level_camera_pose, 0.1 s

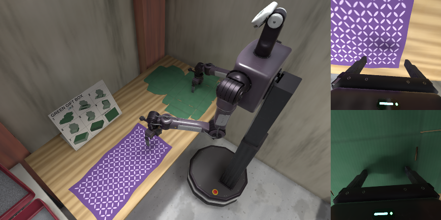R 280 1278 1312, 0 100 0, 57 0 82, 110. L -55 1177 740, 0 100 0, 63 0 77, 110. Base. Camera 2073, 1 77 64, 100 -1 0
R570820578500600500557500582110 L486794435500600500563500577110 B500500500

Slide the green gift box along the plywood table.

R569820573500600500557500582110
